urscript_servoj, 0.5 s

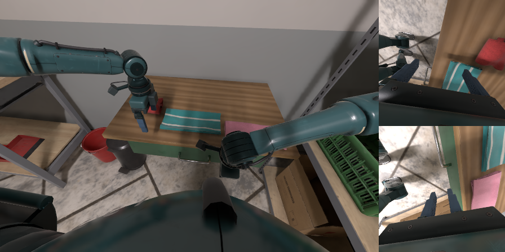R joints 94 24 -117 126 -122 75 20, 366 -74 841, 35 -3 -94, 94 1 35, 27. L joints 107 45 -117 100 99 -73 -36, 476 222 913, 2 0 -100, 100 5 2, 107. Torso joints 366. Base. Camera 108 12 1294, 67 10 -73, 15 -99 0
servoj([1.6449, 0.4246, -2.0403, 2.2061, -2.1358, 1.3129, 0.3484]) # right
rq_move(191) # right
servoj([1.8746, 0.7774, -2.0458, 1.7446, 1.7297, -1.2756, -0.6277]) # left
rq_move(7) # left
set_torso([0.366])
set_base([0.000, 0.000, 0.0000])

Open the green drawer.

servoj([1.4052, 0.0497, -2.1759, 1.9299, -2.5828, 1.4754, 0.6322]) # right
servoj([1.7053, 0.5647, -1.9645, 1.0675, 1.8127, -1.3079, -1.0264]) # left
rq_move(0) # left
